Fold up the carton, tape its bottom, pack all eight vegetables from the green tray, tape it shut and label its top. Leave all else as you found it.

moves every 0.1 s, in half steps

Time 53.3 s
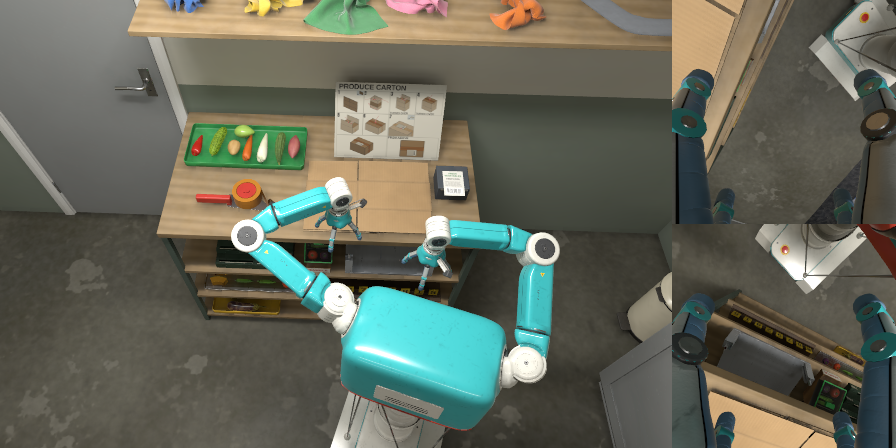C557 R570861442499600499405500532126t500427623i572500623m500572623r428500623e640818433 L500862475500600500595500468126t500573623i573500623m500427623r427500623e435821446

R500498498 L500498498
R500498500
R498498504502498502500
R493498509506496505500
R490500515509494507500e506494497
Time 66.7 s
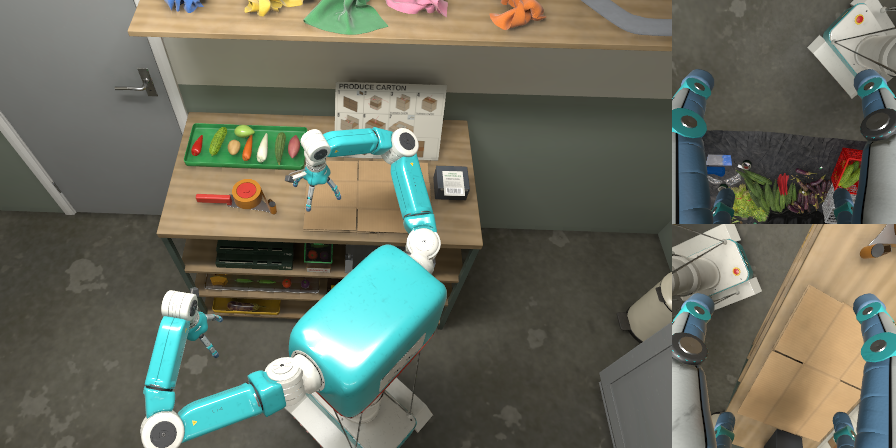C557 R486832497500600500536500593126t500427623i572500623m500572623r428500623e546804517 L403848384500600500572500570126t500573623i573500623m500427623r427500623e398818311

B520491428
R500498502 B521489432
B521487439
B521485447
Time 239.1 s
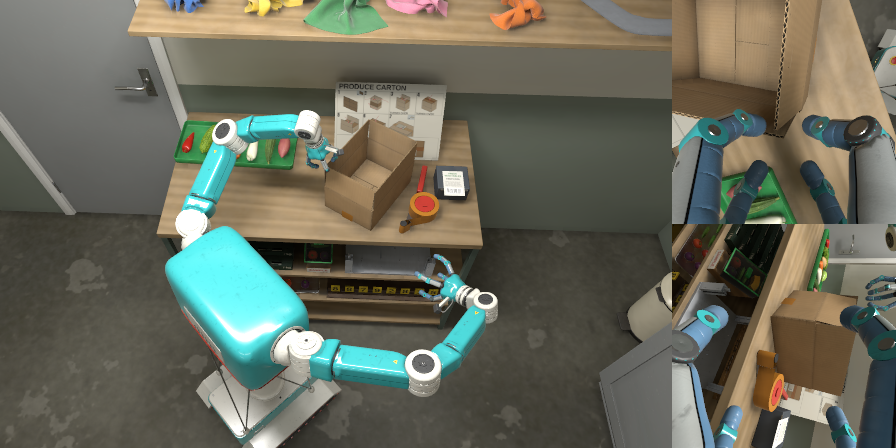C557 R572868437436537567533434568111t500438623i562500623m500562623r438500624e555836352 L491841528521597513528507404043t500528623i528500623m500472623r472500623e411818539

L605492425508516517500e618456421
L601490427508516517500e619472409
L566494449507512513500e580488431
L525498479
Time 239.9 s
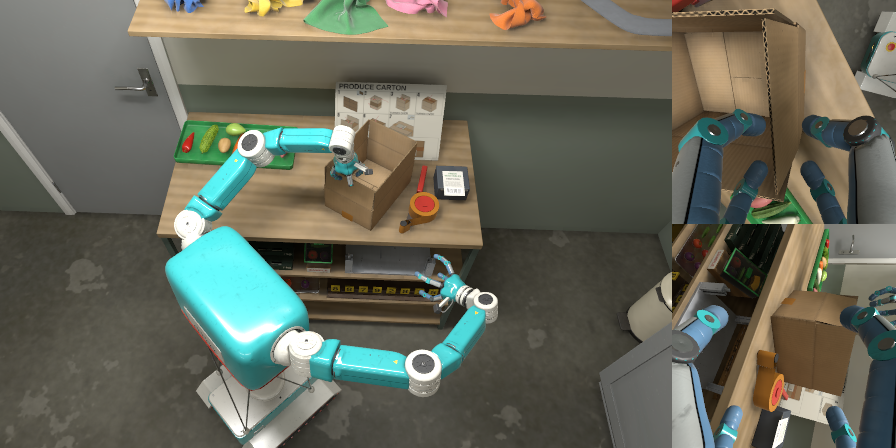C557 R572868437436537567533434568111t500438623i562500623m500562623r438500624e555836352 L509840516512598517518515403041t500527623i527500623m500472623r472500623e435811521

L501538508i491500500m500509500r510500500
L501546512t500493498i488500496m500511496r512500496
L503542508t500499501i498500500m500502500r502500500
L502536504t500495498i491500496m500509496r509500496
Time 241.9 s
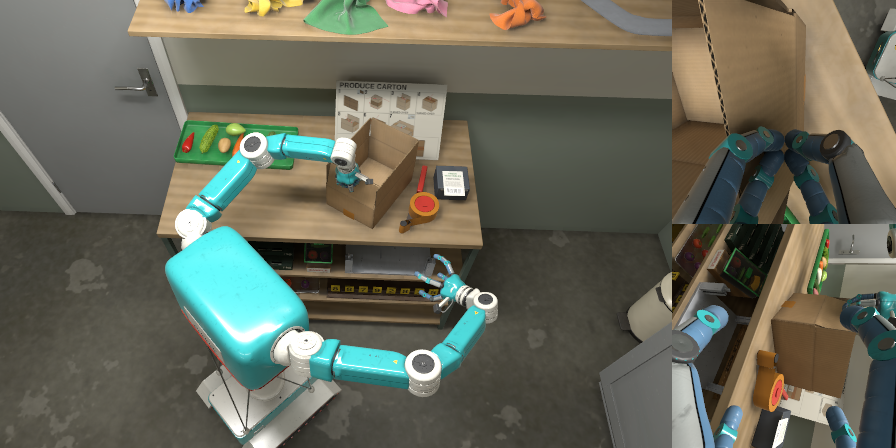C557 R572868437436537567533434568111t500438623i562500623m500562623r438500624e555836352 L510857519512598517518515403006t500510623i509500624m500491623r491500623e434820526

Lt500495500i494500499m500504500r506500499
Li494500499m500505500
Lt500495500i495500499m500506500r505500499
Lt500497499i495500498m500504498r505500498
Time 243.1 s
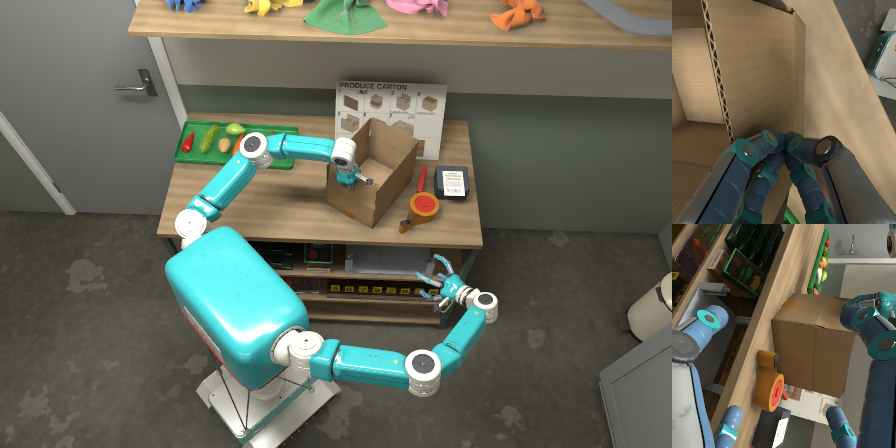C557 R572868437436537567533434568111t500438623i562500623m500562623r438500624e555836352 L510857519512598517518515403001t500507624i507500625m500493624r493500624e434820526

Lt500495497
L498498500i492500495
hold
L498494500m500506496
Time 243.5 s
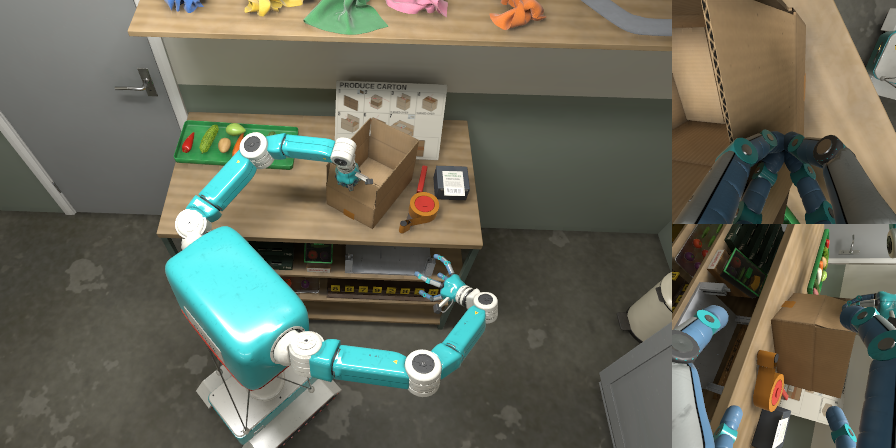C557 R572868437436537567533434568111t500438623i562500623m500562623r438500624e555836352 L510857519512598517518515403001t500507624i507500624m500493624r493500624e434820526

L498490500i492500496
L491488493
L482490484500502500500
L472492477500504500500
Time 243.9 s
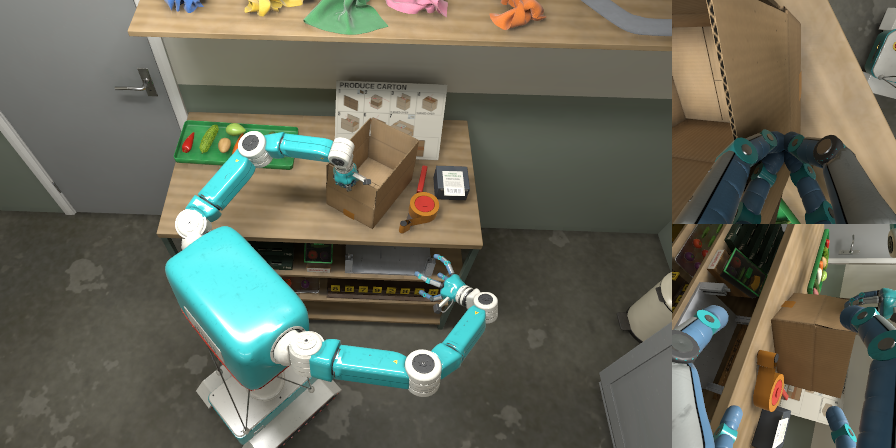C557 R572868437436537567533434568111t500438623i562500623m500562623r438500624e555836352 L507856518512598517517515403001t500507624i507500624m500493623r493500624e433819527

L465494474500506500500
L458496477500508500500r507500496
L456496483500510500500t500496497
L451496492500514500500
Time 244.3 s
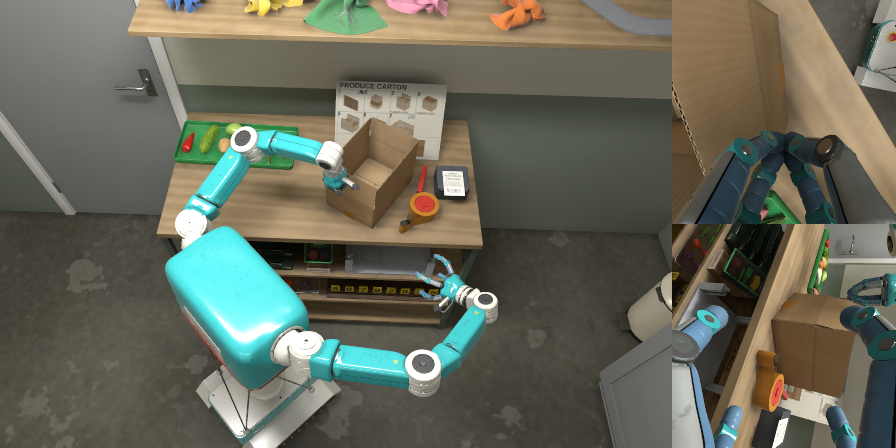C557 R572868437436537567533434568111t500438623i562500623m500562623r438500624e555836352 L498855513513598516510515402001t500507623i507500624m500493623r493500624e427819531

L445498502500518500500i493500496m500506497
L443496510500520500500
L440496515500522500500
L437498519500524500500
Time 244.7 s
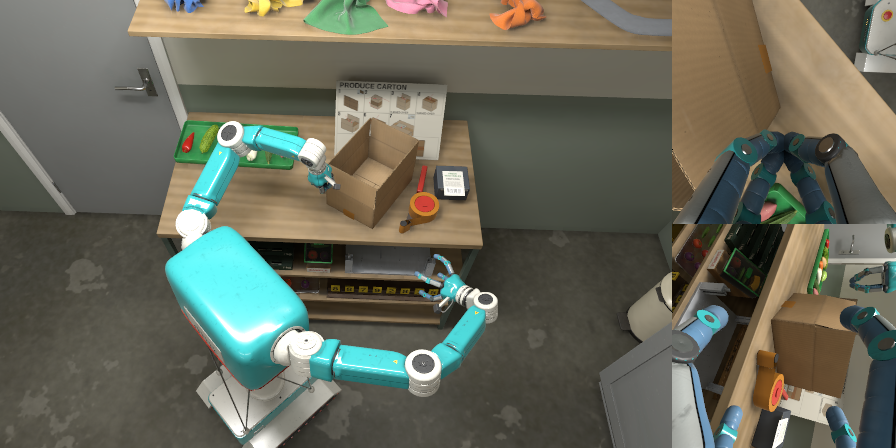C557 R572868437436537567533434568111t500438623i562500623m500562623r438500624e555836352 L486855516516598514495515401002t500508623i507500624m500493623r493500624e415820538

L437498523500524500500
L441496525500524500500
L445496528500522500500
L449498526500520500500
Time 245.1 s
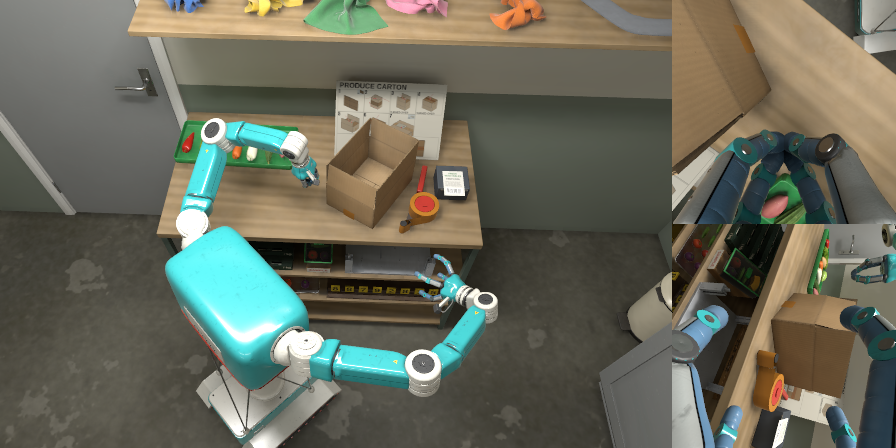C557 R572868437436537567533434568111t500438623i562500623m500562623r438500624e555836352 L474855522518598511478515404002t500508623i507500624m500493623r493500624e401822543

L451498527500520502500
L453496523500518502500m500505497r506500496
L457496521500516500500
L464500518500514500500
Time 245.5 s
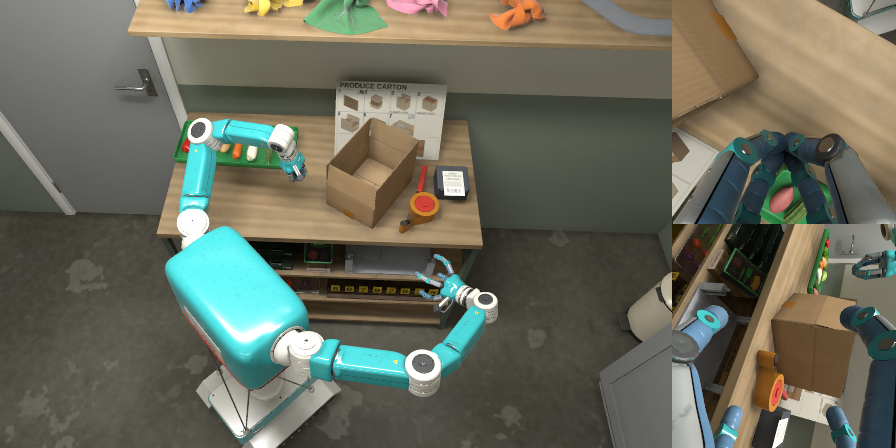C557 R572868437436537567533434568111t500438623i562500623m500562623r438500624e555836352 L464855527519598509465515408002t500508623i507500624m500492623r493500623e389823545

L470506515500510500500
L481508508500506500500t500496498i494500496
L492504503
L498500500m500505497
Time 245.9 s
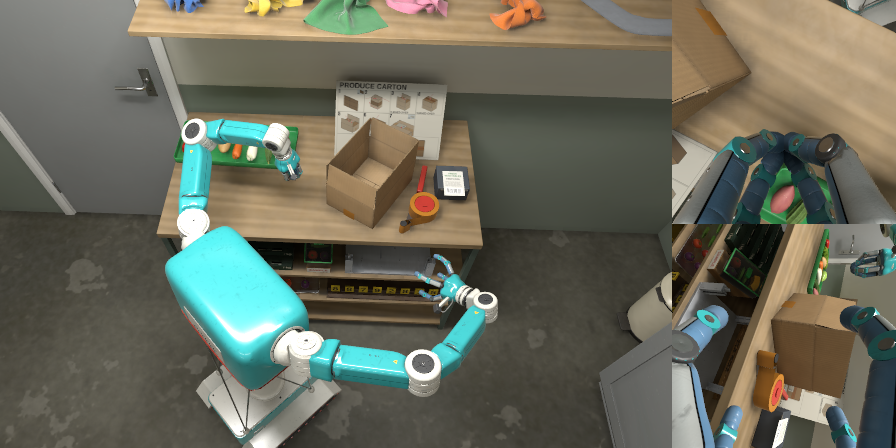C557 R572868437436537567533434568111t500438623i562500623m500562623r438500624e555836352 L461857529520598508461515409002t500507623i507500623m500493623r493500623e384825545

hold
hold
L549482493498484504500t500498498i495500497m500504497r505500497e559486495
L598468487495468506500t500509501i508500501m500492501r493500501e616476485
L623464480495462507500t500525501i526500501m500474501r474500501e636474471
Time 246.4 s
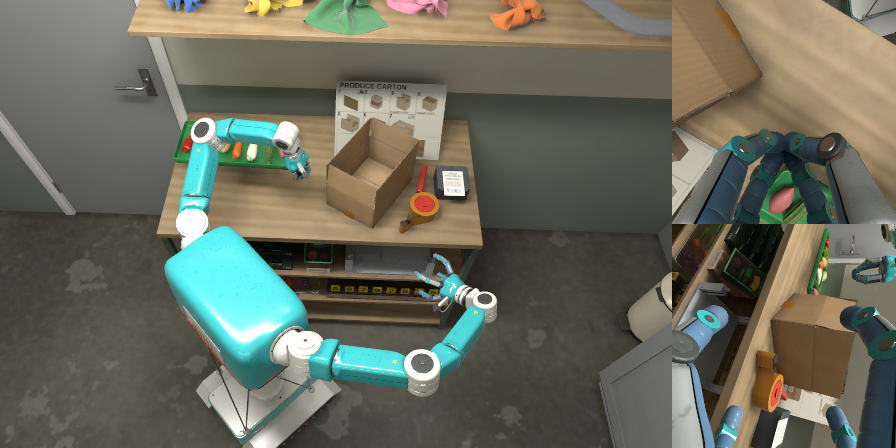C557 R572868437436537567533434568111t500438623i562500623m500562623r438500624e555836352 L472854528516598508472512405004t500509623i508500623m500491623r492500623e396822544

L619464481495462507500t500529500i535500500m500466500r466500500
L615464483495460506500t500525499m500472500
L613464483495462506500i517500499m500484499
L600470485497468506500i506500499m500492499r493500499e602468421
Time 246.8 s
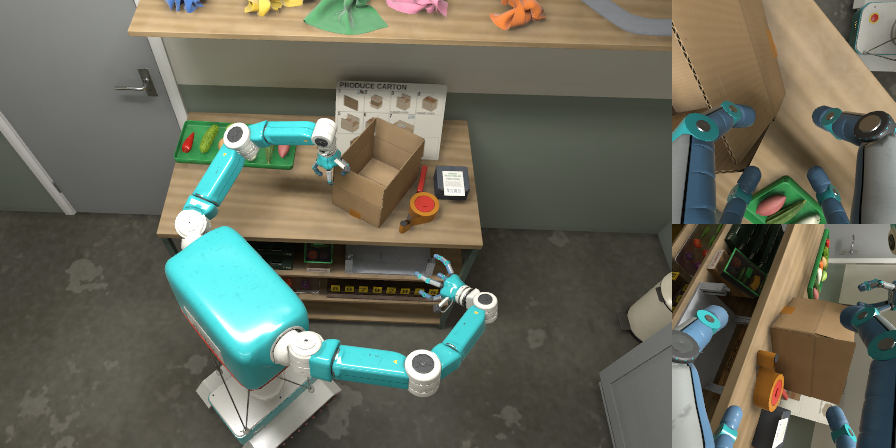C557 R572868437436537567533434568111t500438623i562500623m500562623r438500624e555836352 L497847524508599508500508400064t500539623i540500624m500462623r461500624e425817531

L582474489498474504500m500496500e586468419
L569474492498476502500m500499500
L545482493498484500500t500499500m500501500
L519492496r501500500
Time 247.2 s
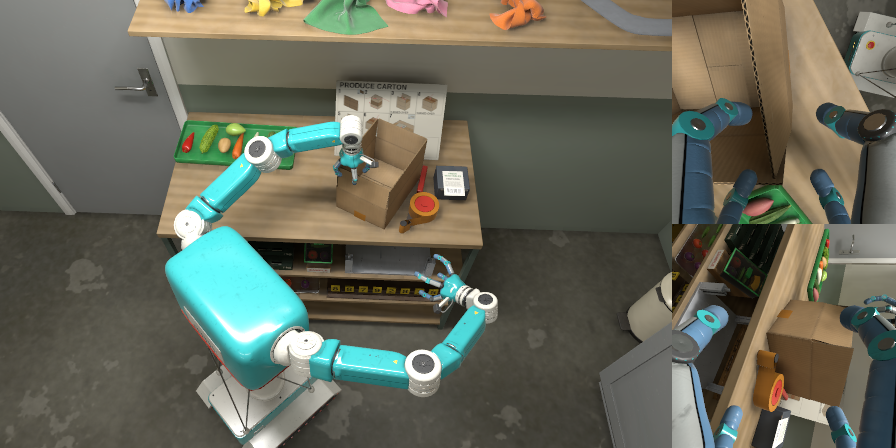C557 R572868437436537567533434568111t500438623i562500623m500562623r438500624e555836352 L512842522504600507516506402069t500541623i541500623m500458623r459500623e441812515

Li499500500
Lm500501500
hold
L508496499502498500500
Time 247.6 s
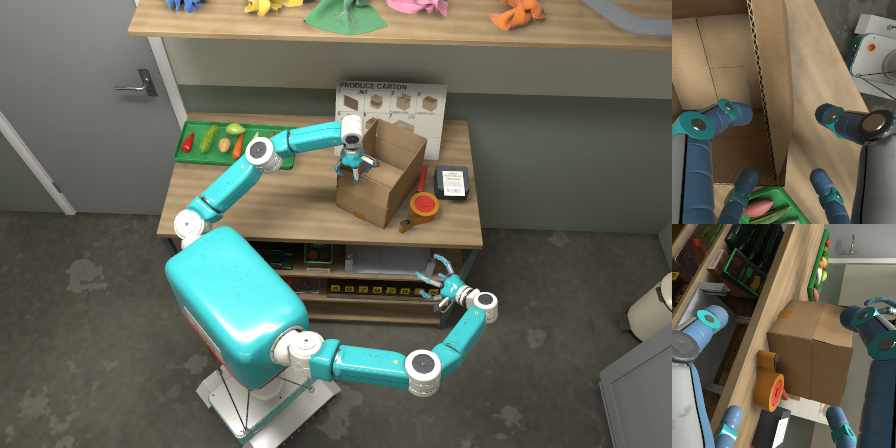C557 R572868437436537567533434568111t500438623i562500623m500562623r438500624e555836352 L513842522505600507517506402067t500540623i540500623m500460623r460500623e441812514

L520496498502494500500
L529496493502494498500
L531496493502494498500
L527494495500494498500
